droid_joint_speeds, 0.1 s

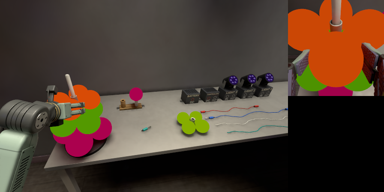R joints -76 62 43 124 122 89 -20, 740 221 263, 86 0 -52, 0 -100 0, 88. Torso joints 612. Base. Head -9 30. Camera 245 -14 586, 86 -14 -50, -16 -99 0

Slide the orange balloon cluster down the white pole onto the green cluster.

[-0.01, -0.07, 0.05, 0.02, 0.06, -0.04, 0.03, 0.32, 0.000, 0.000, 0.000, 0.00, 0.00, 0.00]
